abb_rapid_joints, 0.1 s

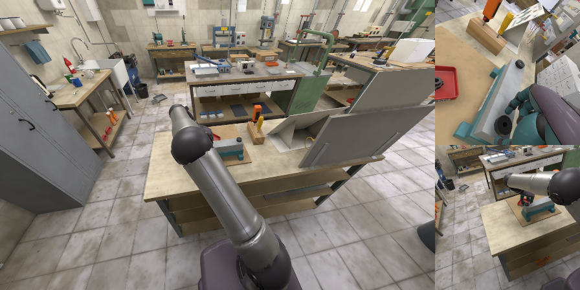R joints -34 49 -27 61 -14 84 110, 623 94 154, 0 1 -100, -6 -100 -1, 25, tips 14 19 124, 15 74 125, 6 44 67, -10 40 59, -22 41 53. Torso joints 678. Base. Camera 24 140 708, 71 -14 -69, -19 -98 0
MoveAbsJ [-34.2,49.4,-27.3,61.3,-14.4,84.3,109.7], vmax, fine, tool0;
g_MoveTo 25.2;
Set_thumb [14.2,18.7,124.4];
Set_index [15.5,73.8,125.3];
Set_middle [6.4,44.0,66.9];
Set_ring [-10.0,40.3,58.9];
Set_little [-21.9,41.4,53.5];
Set_torso [678.2];
Set_base [0.0,0.0,0.0];

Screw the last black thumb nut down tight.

MoveAbsJ [-35.8,37.0,-23.5,80.9,-26.3,56.1,87.5], vmax, fine, tool0;
g_MoveTo 25.1;
Set_thumb [15.0,19.1,124.4];
Set_index [15.5,75.0,125.3];
Set_middle [6.3,44.0,72.9];
Set_ring [-10.1,40.6,62.0];
Set_little [-20.9,39.4,57.5];
